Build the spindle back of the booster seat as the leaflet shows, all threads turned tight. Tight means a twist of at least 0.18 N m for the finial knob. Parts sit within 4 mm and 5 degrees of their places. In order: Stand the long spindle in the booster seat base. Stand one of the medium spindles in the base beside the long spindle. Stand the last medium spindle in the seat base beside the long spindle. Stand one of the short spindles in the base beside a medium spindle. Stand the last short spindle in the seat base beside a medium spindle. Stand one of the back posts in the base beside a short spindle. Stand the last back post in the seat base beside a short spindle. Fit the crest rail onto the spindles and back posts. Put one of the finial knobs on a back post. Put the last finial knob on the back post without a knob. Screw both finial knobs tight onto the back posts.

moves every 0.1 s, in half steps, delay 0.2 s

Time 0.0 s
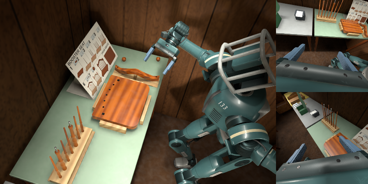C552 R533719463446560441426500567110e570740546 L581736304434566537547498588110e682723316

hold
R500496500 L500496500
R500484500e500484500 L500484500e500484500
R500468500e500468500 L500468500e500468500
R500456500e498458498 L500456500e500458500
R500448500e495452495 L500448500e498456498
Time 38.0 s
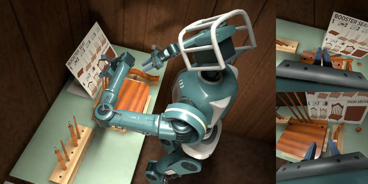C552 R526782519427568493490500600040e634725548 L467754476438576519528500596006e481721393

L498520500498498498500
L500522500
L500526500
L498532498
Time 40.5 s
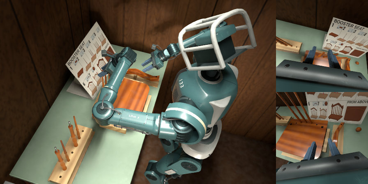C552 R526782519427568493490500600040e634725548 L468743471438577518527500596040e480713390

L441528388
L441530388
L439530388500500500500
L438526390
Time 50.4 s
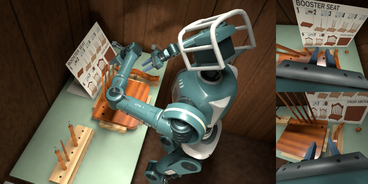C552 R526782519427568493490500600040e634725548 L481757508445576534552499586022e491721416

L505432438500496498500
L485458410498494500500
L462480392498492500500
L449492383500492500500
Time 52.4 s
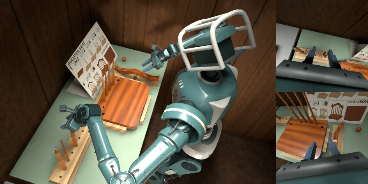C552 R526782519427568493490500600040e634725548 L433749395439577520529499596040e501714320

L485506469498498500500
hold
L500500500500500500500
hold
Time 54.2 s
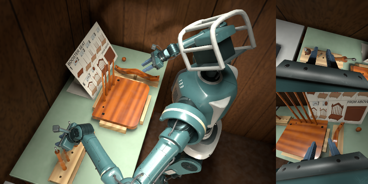C552 R526782519427568493490500600040e634725548 L428766384439577518527499596028e507715314

hold
L500498500500500500472
hold
L500500500
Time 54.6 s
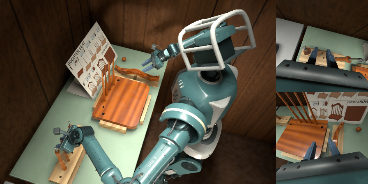C552 R526782519427568493490500600040e634725548 L428769384439577518527499596028e507716315

hold
hold
hold
hold
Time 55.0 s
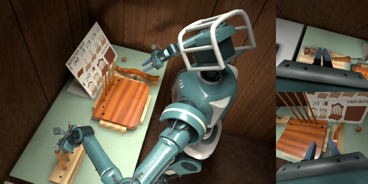C552 R526782519427568493490500600040e634725548 L428769384439577518527499596007e507716315

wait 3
L502470500
L502438500
L508426503
L516434513
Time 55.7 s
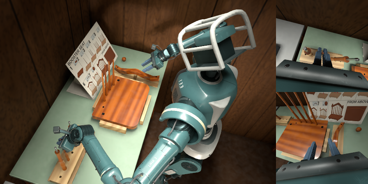C552 R526782519427568493490500600040e634725548 L428765384439577518527499596006e507716314

L538456535
L564482562
L576496587500500502500e467506529
L574502600
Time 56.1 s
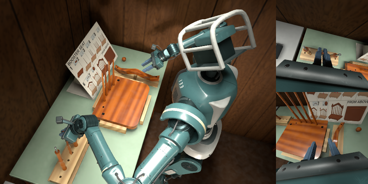C552 R526782519427568493490500600040e634725548 L434753389439577518527499596006e507714314

L560496610
L550490620
L541484625
L539484627e435514629
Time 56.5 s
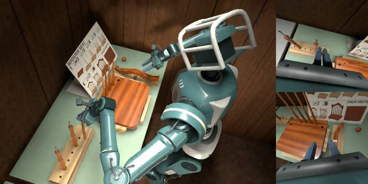C552 R526782519427568493490500600040e634725548 L449752412438577518527500596006e497717325

L539490625e448508633
L541496623e462504633
L542504621e477506632
L539514614e490508624
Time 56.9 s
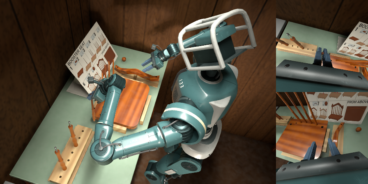C552 R526782519427568493490500600040e634725548 L458749440438577517527500596006e482721353

L531520589
L522518561e502498559
L511512528e501492529
L505504509
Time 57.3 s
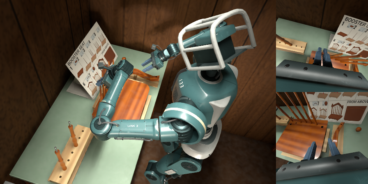C552 R526782519427568493490500600040e634725548 L466752462438576517527500596006e479722379

hold
hold
hold
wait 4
L500502500
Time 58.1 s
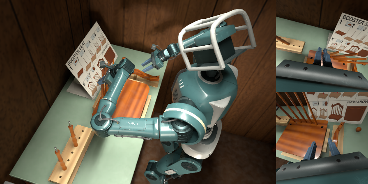C552 R526782519427568493490500600040e634725548 L467753464438576518527500596006e479721382

L500506500
L498510500
L498512498
L500512498
L500510500
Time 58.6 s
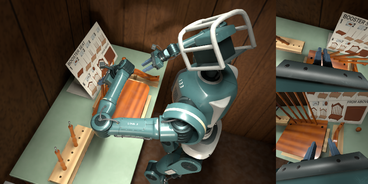C552 R526782519427568493490500600040e634725548 L467755464438576518527500596006e479722382

L500510500
L500512500
L500514500
L500518500
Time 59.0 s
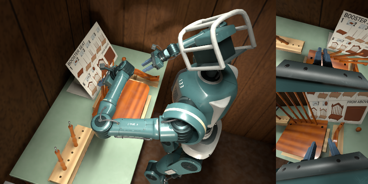C552 R526782519427568493490500600040e634725548 L467757464438576518527499596006e480723382

L500520500
L498522500
L498524500
L498526500
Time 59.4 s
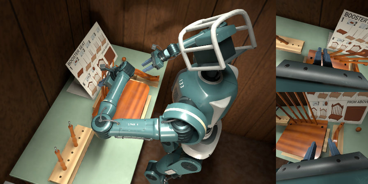C552 R526782519427567493490500600040e634725548 L467758464438576518527499596006e480724382

L498526500
L498526500
L498526500
L498526500
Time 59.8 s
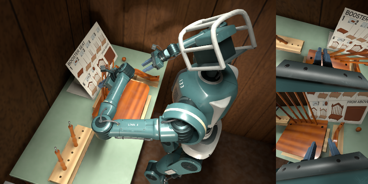C552 R526782519427567493490500600040e634725548 L467760464438576518527500596006e480725382

L498526500
L498530500
L498502502500500500500
L498502500498500498500
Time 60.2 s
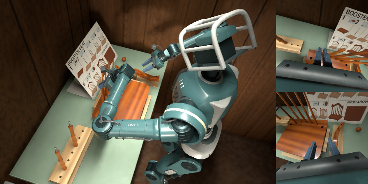C552 R527782519426567493490500600040e634725548 L467761464437576518527499596006e480726382

hold
hold
hold
hold
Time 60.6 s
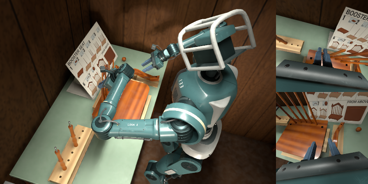C552 R526782519427568493490500600040e634725548 L467761464437576518527500596006e480726382

L500502498500500498516
hold
hold
hold
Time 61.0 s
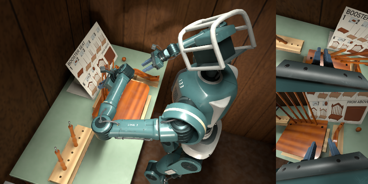C552 R526782519427568493490500600040e634725548 L467762464438576518527499596015e480726381

hold
hold
L509470497
L516438493500502500518e494462501
L510428477500506500500e491452480
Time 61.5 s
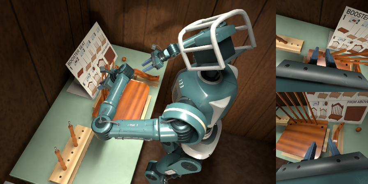C552 R526782519427568493490500600040e634725548 L467761464438576518527499596022e480726381

L493438458498510500500
L465458431498518500500
L441482406500524500500
L427502398500528498500
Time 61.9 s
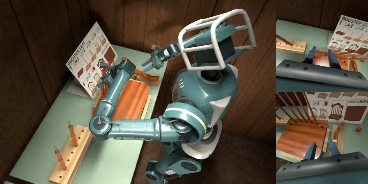C552 R526782519427568493490500599040e634725548 L467747457439576522533500594040e479717376

L422510399500532500500
L421510397500534500500
L425504397500532500500
L429502394500530500500
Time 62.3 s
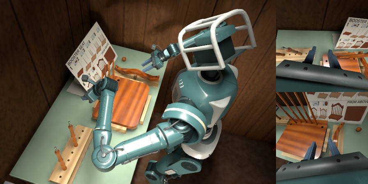C552 R526782519427568493490500599040e634725548 L451747435446577535553499585040e484717345

L441508398500526500500
L460516418500518502500
L478522443500510502500
L491516472498506500500
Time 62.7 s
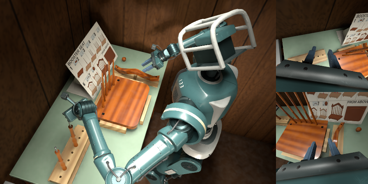C552 R526782519427568493490500599040e634725548 L437748412455577545569499572040e498715324

L497506491498502500500
hold
hold
hold
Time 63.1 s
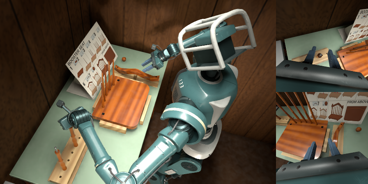C552 R526782519427568493490500600040e634725548 L435751407456577546572499569040e502715319

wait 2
L502520502
L502540502502500500500
L502552500
L500554498e503500496
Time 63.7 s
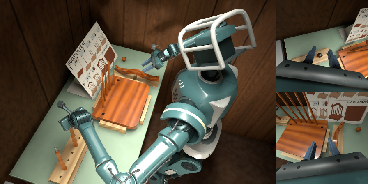C552 R526782519427568493490500600040e634725548 L435754407456577546572499569040e502715319

L500554498e500506502
L500552500e500512502
L500548502e497510504
L498536500
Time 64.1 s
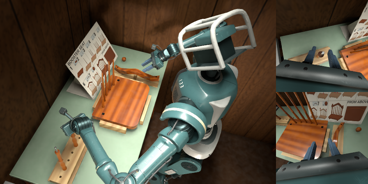C552 R526782519427568493490500600040e634725548 L435766407456577547572499569040e502716319

L500520500
hold
hold
L500500500500500500460
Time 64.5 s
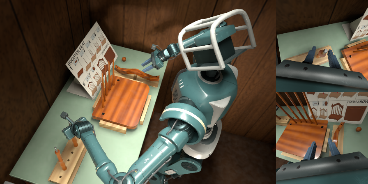C552 R526782519427568493490500600040e634725548 L435772407456576547572499569040e502718320

hold
hold
hold
hold
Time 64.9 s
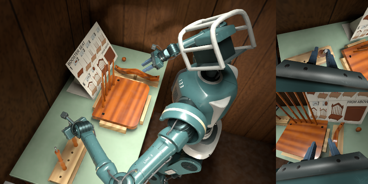C552 R526782519427568493490500600040e634725548 L435772407456576547572499569022e502718320

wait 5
L500468500
L502436500
L509420508
L519420520
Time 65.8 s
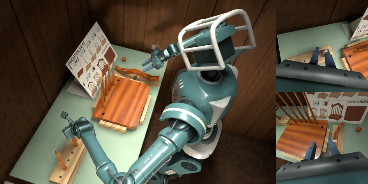C552 R526782519427568493490500600040e634725548 L435770407456577547572499569020e502718319

L541430544
L567442571
L578454585500500502500
L581462592e453494557
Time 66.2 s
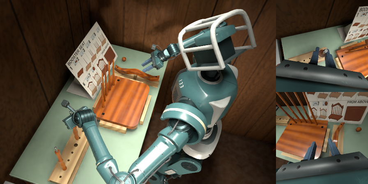C552 R526782519427568493490500600040e634725548 L440753412456577547572499569020e501715320

L581466593
L580468597
L578470601
L573470604
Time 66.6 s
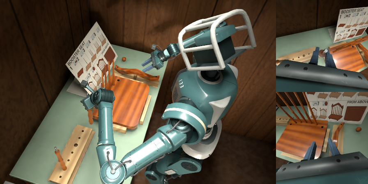C552 R526782519427568493490500600040e634725548 L458744432455576547572500569020e491714332

L566472609
L559478614e470482637
L556492618e484482637
L552504619e497490631
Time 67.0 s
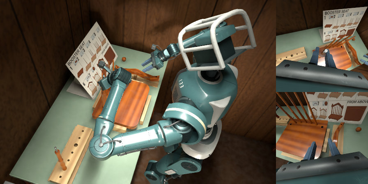C552 R526782519427568493490500600040e634725548 L474737455455576547572500569020e480713358

L548516620
L544528621
L536540618
L526550618
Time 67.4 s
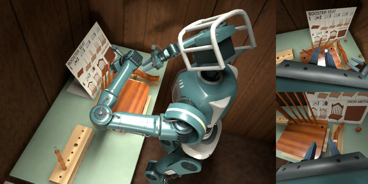C552 R526782519427568493490500600040e634725548 L485738481455576546572500570020e479711388

L507558611
L493562600
L481554576
L475540548
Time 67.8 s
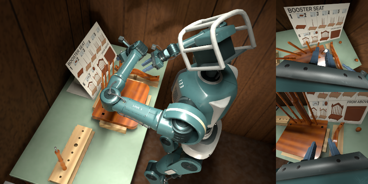C552 R526782519427568493490500600040e634725548 L491748506455576546572500570020e487715411

L480522523
L491508506
hold
hold
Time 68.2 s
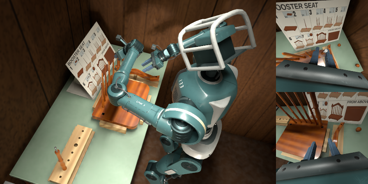C552 R526782519427568493490500600040e634725548 L487757518455576547572500569020e493718419

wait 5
L500502500
L502506500500500498500
L504508503
L502508502
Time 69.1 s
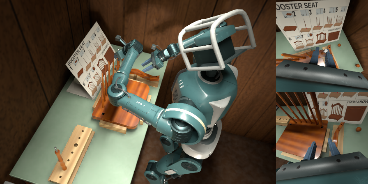C552 R526782519427568493490500600040e634725548 L487757518455576547572500569020e493719419

L500510500
L500512500
L500510500
L500510498
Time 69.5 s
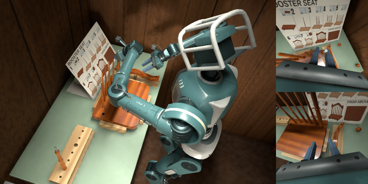C552 R526782519427568493490500600040e634725548 L487760519456576547572499569020e493720419

L500512498
L500512500
L500512500
L500510500
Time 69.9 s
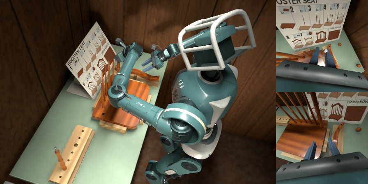C552 R526782519427568493490500600040e634725548 L487762518456576547572499569020e493721419

L500510500
L500510500
L502510498
L502514498
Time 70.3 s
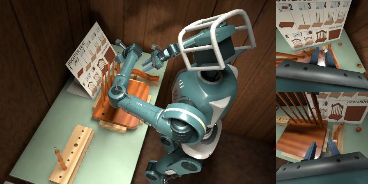C552 R526782519427568493490500600040e634725548 L487765519456576547572499569020e493722419

L500518500
L500500500
hold
hold
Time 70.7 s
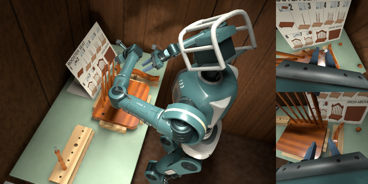C552 R526782519427567493490500600040e634725548 L488765518455576547572499569020e493723419

L500500500
hold
hold
L500500500500500500516
hold
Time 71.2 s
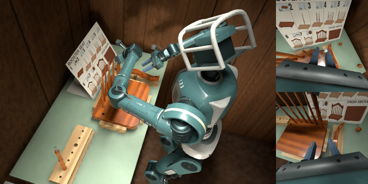C552 R526782519427568493490500600040e634725548 L487765519456576547572499569020e493723419

hold
hold
hold
hold
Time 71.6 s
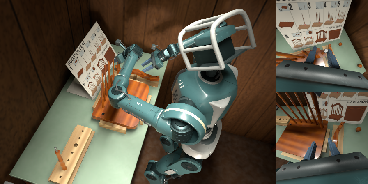C552 R526782519427568493490500600040e634725548 L487765519456576547572499569036e493723419

hold
hold
L500496498
L505470493
